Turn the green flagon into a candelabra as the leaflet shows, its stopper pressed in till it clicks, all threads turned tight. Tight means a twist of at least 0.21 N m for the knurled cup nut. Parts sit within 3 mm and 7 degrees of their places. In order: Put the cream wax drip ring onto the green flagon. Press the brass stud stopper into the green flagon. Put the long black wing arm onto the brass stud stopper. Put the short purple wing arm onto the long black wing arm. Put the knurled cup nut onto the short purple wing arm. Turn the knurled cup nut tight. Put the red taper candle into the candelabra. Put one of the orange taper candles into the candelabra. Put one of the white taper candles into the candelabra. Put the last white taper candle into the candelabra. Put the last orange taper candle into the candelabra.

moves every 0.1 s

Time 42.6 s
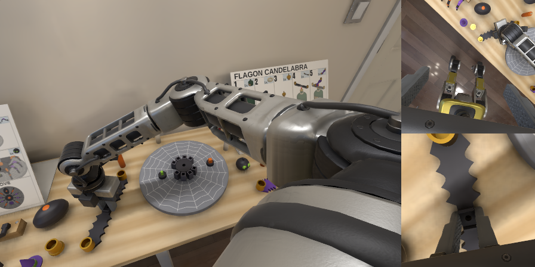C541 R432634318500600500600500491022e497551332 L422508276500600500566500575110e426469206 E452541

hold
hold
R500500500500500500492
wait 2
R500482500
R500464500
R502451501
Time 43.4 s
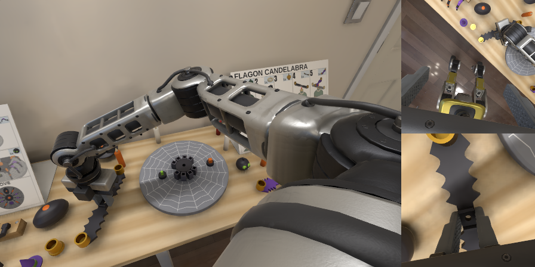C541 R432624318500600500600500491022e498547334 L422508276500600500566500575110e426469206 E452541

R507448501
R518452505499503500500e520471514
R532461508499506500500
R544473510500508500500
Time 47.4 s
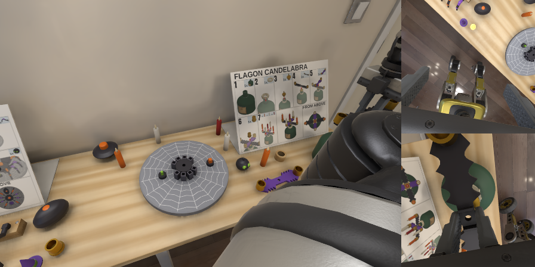C541 R621583365500600500536500407022e606534294 L422508276500600500566500575110e426469206 E452541

R499508501495500502500
R500508501495500503500
R500506501496500502500
R500506500497500501500
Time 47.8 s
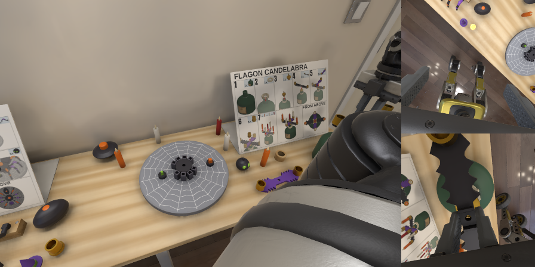C541 R621587365497600492536494407022e604534299 L422508276500600500566500575110e426469206 E452541

R500507501
R501509501
R500509501502500499500
R500511501505500498500
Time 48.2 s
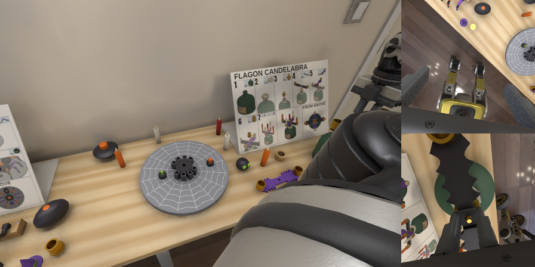C541 R621591365497600493536494407022e604535300 L422508276500600500566500575110e426469206 E452541

R500511500508500497500
R500507500506500497500
R500504500502500499500
hold
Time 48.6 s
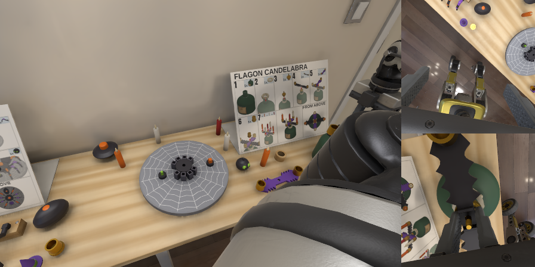C541 R621594365500600500536500407022e606536295 L422508276500600500566500575110e426469206 E452541

hold
hold
R500501500500500500517
hold
hold
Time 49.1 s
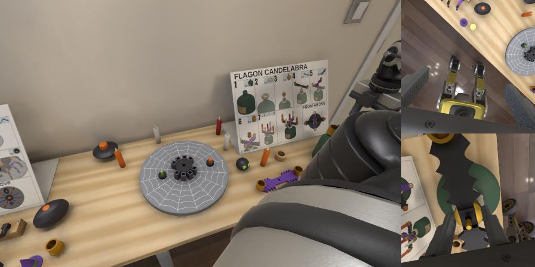C541 R621594365500600500536500407039e606536295 L422508276500600500566500575110e426469206 E452541

hold
R499491500e500501500
R497474499e501495499
R487467495500500500504e503491494
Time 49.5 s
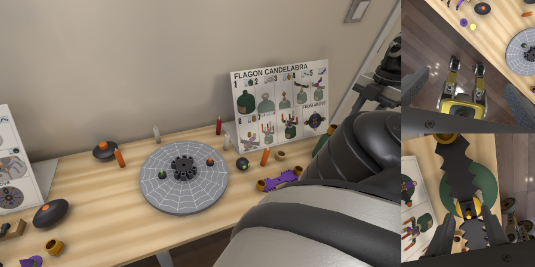C541 R620586365500600500536500407039e606535294 L422507276500600500566500575110e426468206 E452541

R471471488e504494485 Le500499500
R458481483500500500512e505499481
R452492481e504503482
R450504480500500501509
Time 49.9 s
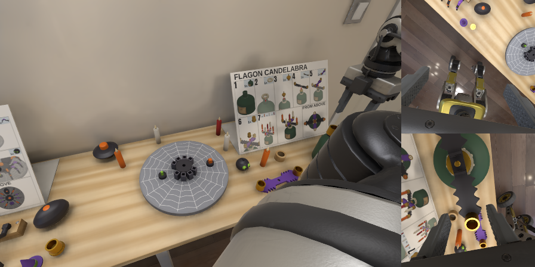C541 R602580357501600500536500407062e608535287 L423508276500600500566500575110e426469206 E452541

R452514481
R457525483499499501504
R463536485e500509496
R468544488e500511497
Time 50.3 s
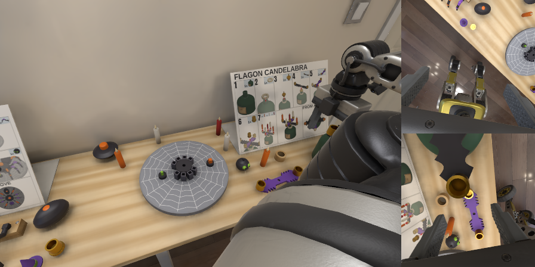C541 R584593350501600500537500407066e609537283 L422508276500600500566500575110e426469206 E452541

R472547489e499512500
R477548491e499510502
R483549493e498509506
R490546496e498508507
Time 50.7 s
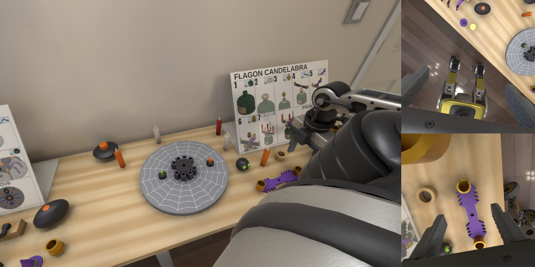C541 R575614346500600499537499407066e608542284 L422508276500600500566500575110e426469206 E452541

R496538498e497507509
R499525500e498505506
R500511500
hold
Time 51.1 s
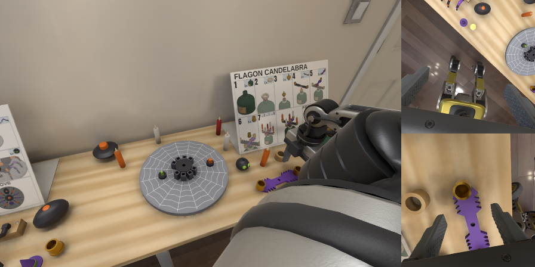C541 R575623346500600500537500407066e607544287 L422508276500600500566500575110e426469206 E452541

hold
R500512501500499500500
R501524501500499500487
R501526502e497508507
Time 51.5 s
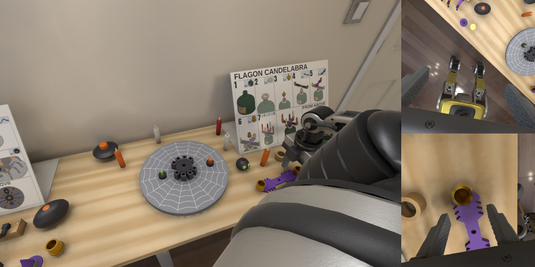C541 R575630347500600499538499407053e607544289 L422508276500600500566500575110e426469206 E452541

R500521501
R500512500
hold
hold
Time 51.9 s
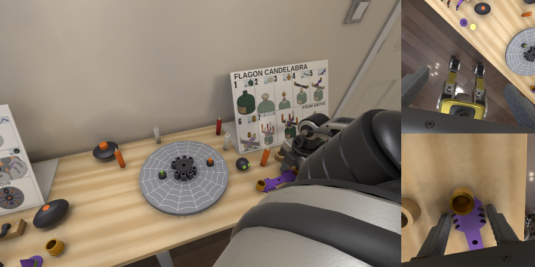C541 R575634347500600500538500407053e606546291 L422508276500600500566500575110e426469206 E452541

R500499500500500500482
hold
hold
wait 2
R499500500500500500492
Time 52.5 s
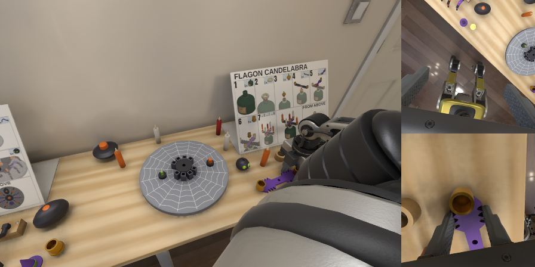C541 R575634347500600500538500407041e606546291 L422508276500600500566500575110e426469206 E452541

hold
R500500500
hold
R500497500
R500483500
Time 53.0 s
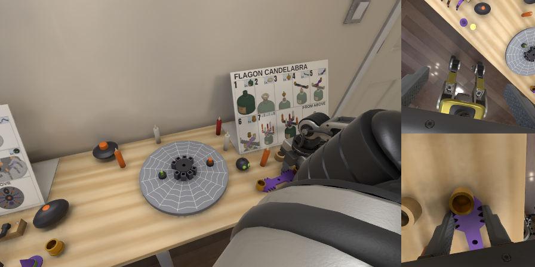C541 R575633347500600500538500407041e606546291 L422508276500600500566500575110e426469206 E452541

R500466500e505492487
R501453500e505491485
R501447499500502500500e505489485
R503446500500511500500e504490487
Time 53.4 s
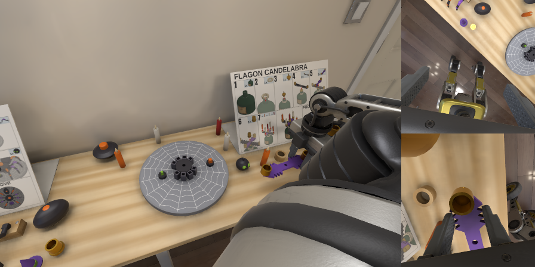C541 R575612347500600500535500406041e608542285 L422508276500600500566500575110e426469206 E452541

R506446501500522500500e502494491
R509446502499529500500e502493494
R512447502499532500500e501493498
R517450503500533500500e501494498
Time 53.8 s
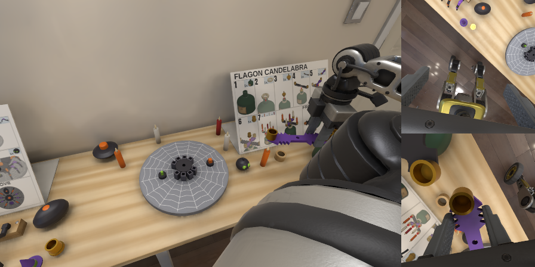C541 R580588348500600500492500400041e609539282 L422508276500600500566500575110e426469206 E452541

R524457503500534500500e501487498
R537474505499534500500e502483494
R549491508500533500500e501486496
R554499509500533500500e501494496
